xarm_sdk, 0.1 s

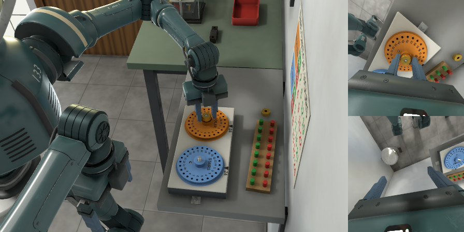R 344 -92 247, 0 0 -100, 0 100 0, 110. L 388 329 72, 0 0 -100, 84 54 0, 32. Base. Camera 653 -405 885, -31 62 -72, 93 36 -9
right.set_servo_cartesian([343.8, -91.9, 247.0, 180.0, 0.0, -180.0])
right.set_gripper_position(850)
left.set_servo_cartesian([388.0, 328.7, 72.1, 179.9, -0.2, 123.0])
left.set_gripper_position(248)
base.move(0.0, 0.0, 0.0)

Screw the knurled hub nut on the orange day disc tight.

right.set_servo_cartesian([343.7, -92.2, 247.0, 180.0, 0.0, -180.0])
left.set_servo_cartesian([388.1, 328.8, 72.1, 179.9, -0.2, 122.7])
left.set_gripper_position(111)
base.move(-0.1, 0.0, 0.0)
